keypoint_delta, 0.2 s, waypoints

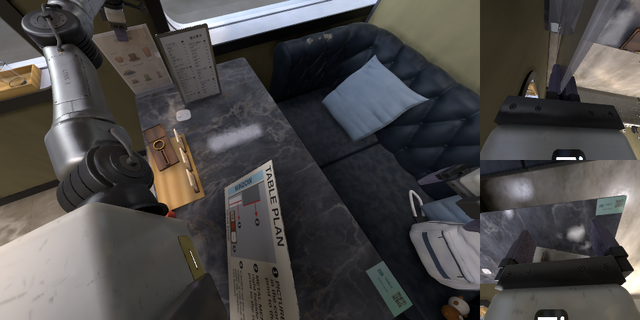R 439 334 61, 21 97 10, 45 0 -89, 94. L -478 384 722, -29 95 -6, 40 7 -92, 4. Base. Camera 1414, 0 91 41, 100 0 0

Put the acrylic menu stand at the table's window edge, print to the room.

R500500500 L500500501516503463484497536 B500500500
